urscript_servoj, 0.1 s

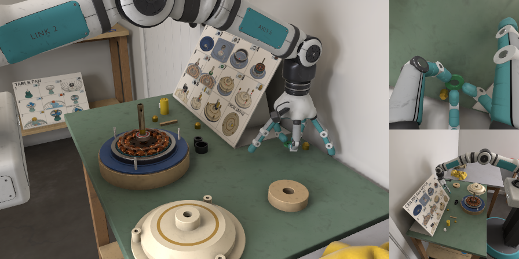R joints -1 68 49 0 63 -59, 782 17 25, 0 0 -100, 50 87 0, 27, tips 0 -21 132, 101 -33 139, 13 18 133, -13 17 132, -97 -31 141. Torso joints 661. Base. Camera 197 -640 511, 38 80 -46, 90 -43 -1
servoj([-0.0223, 1.1818, 0.8572, 0.0013, 1.0988, -1.0294])
rq_move(212)
set_thumb([0.000, -0.021, 0.132])
set_index([0.101, -0.033, 0.139])
set_middle([0.013, 0.018, 0.133])
set_ring([-0.013, 0.017, 0.132])
set_little([-0.097, -0.031, 0.141])
set_torso([0.661])
set_base([0.000, 0.000, 0.0000])

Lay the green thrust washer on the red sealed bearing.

servoj([-0.0223, 1.1836, 0.8551, 0.0014, 1.1006, -1.0295])
rq_move(236)
set_thumb([0.000, -0.018, 0.130])
set_index([0.098, -0.032, 0.141])
set_middle([0.011, 0.016, 0.131])
set_ring([-0.011, 0.015, 0.131])
set_little([-0.094, -0.031, 0.143])
